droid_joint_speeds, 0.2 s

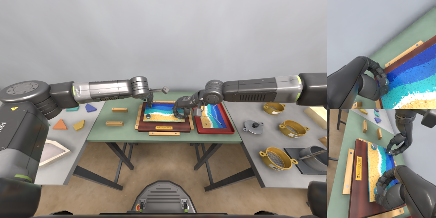R joints 109 42 -121 112 87 -31 11, 447 -90 65, 0 0 -100, 52 85 0, 17, tips 14 30 124, 25 62 126, 6 62 125, -10 40 60, -21 40 54. L joints 90 30 -97 101 50 -74 80, 534 78 65, -1 0 -100, -100 -1 1, 16, tips 16 -30 124, 24 -61 125, 6 -62 125, -10 -40 59, -21 -40 54. Torso joints 293. Base. Head 0 46. Camera 93 -1 522, 66 0 -75, 0 -100 0

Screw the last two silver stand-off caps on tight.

[0.07, -0.08, -0.05, 0.33, -1.39, -0.40, 2.25, 0.98, 0.003, 0.007, -0.002, 0.000, 0.000, 0.000, 0.000, 0.000, 0.000, 0.000, 0.002, -0.007, -0.001, 0.003, -0.007, 0.00, 0.27, 0.02, 0.01, 0.26, 0.75, -1.13, 0.98, -0.005, 0.001, -0.002, 0.000, 0.000, 0.000, 0.000, 0.000, 0.000, 0.000, -0.004, -0.006, -0.001, -0.004, -0.006, -0.005, 0.000, 0.000, 0.00, 0.00, 0.00]
